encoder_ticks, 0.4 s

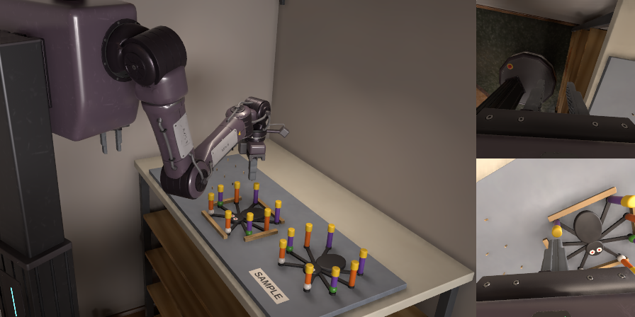R joints 12 1 -9 92 14 -105 41, 507 -189 112, 0 0 -100, -71 -71 0, 0. L joints -19 13 -8 128 29 -109 53, 335 240 136, 0 0 -100, 93 -36 0, 34. Torso joints 841. Base. Camera -591 -898 745, 75 52 -40, 59 -81 4
2187,2065,1943,3100,2202,857,2509,0,1828,2192,1957,3506,2376,809,2654,34,841,0,0,2048

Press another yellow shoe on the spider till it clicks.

2144,2064,1882,3137,2219,865,2556,0,1828,2191,1957,3504,2376,810,2654,34,842,0,0,2048
